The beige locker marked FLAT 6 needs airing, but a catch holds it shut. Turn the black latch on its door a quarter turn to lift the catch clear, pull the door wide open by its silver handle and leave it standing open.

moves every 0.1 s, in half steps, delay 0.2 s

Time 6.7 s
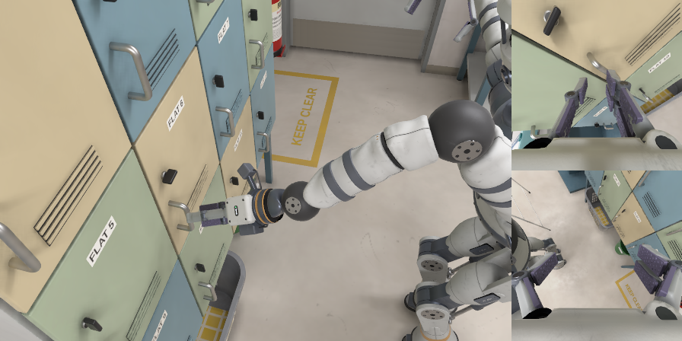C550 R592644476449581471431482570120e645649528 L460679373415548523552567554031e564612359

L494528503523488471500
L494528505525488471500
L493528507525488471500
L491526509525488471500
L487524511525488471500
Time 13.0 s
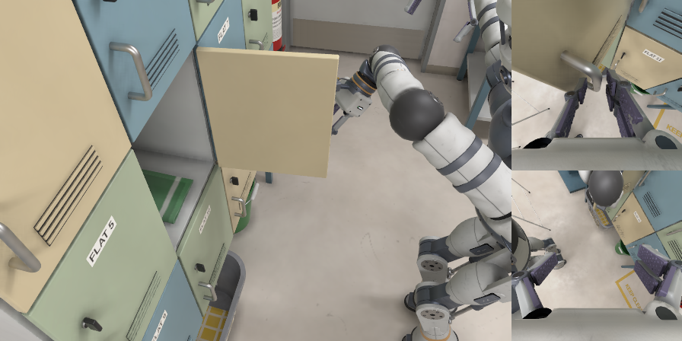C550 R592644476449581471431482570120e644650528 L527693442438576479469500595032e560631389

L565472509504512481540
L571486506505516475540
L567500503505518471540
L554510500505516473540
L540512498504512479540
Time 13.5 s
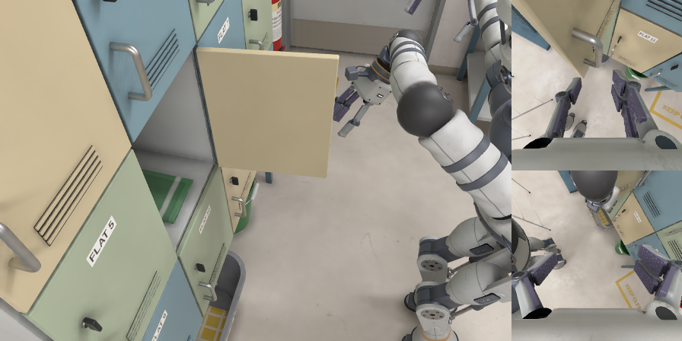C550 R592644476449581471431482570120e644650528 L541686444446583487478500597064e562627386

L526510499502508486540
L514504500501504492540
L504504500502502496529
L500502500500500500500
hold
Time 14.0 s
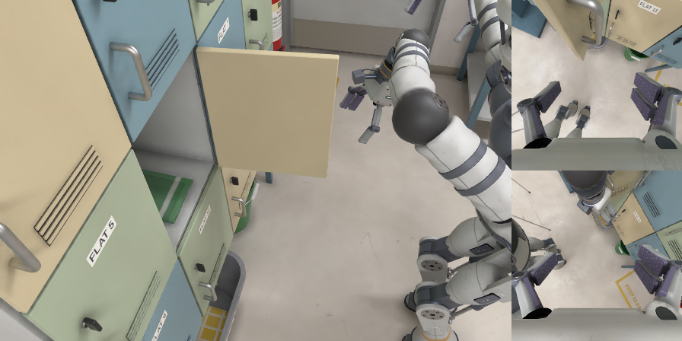C550 R592644476449581471431482570120e644650528 L548688444457590493486500599117e559627383

hold
hold
hold
hold
hold
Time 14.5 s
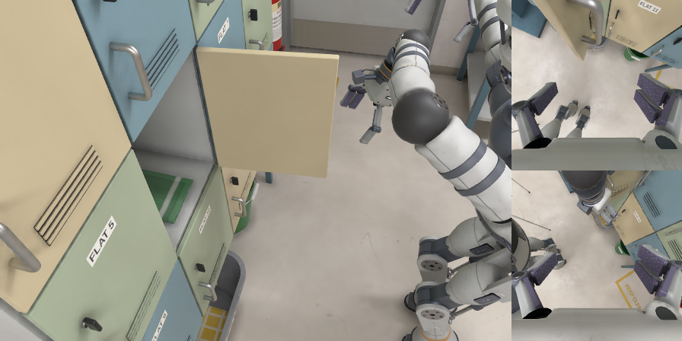C550 R592644476449581471431482570120e644650528 L548689444457590493486500599120e559627383

hold
hold
hold
hold
hold
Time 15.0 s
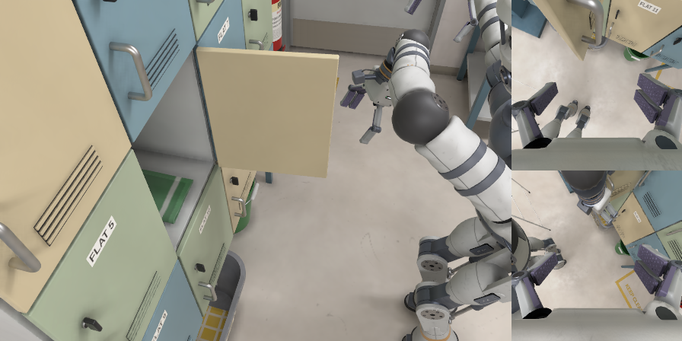C550 R592644476449581471431482570120e644650528 L548689444457590493486500599120e559627383

done
